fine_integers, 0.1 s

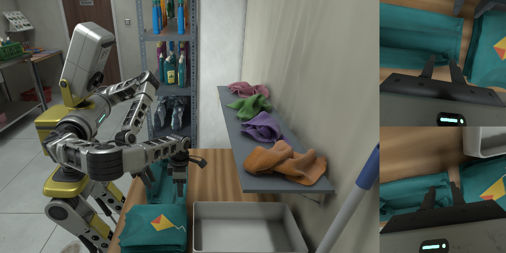R 444 -192 913, 0 0 -100, 2 -100 0, 36. L 325 -153 915, 38 -3 -93, -9 -100 -1, 36. Base. Camera 497 -945 1559, -2 89 -45, 100 2 -1
44356,-19215,91325,31380,329,-51,3606,32501,-15305,91516,30680,-1472,6043,3579,0,0,0

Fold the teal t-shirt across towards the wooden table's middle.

44354,-19302,90228,31384,-5,-54,3606,32605,-17615,90360,30670,-877,6356,3579,-10,2,-2
